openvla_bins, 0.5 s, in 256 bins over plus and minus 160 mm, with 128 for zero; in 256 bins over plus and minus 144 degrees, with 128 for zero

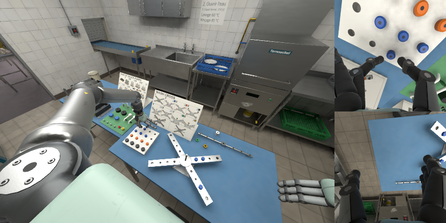R 452 291 346, 0 73 69, -86 -34 37, 126, tips 0 -75 145, 23 74 147, 0 74 147, -23 74 147. L -192 125 925, 8 73 68, -99 0 11, 28, tips 0 24 144, 23 -102 130, 0 -21 146, -23 -99 132. Base. Head 30 43. Camera 785, 0 -72 -69

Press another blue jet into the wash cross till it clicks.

128 128 128 128 128 128 255 128 128 128 128 128 128 128 128 128 128 128 128 128 140 139 128 128 128 12 128 125 129 128 126 127 128 129 129 128 128 128 128 128 128 128 128
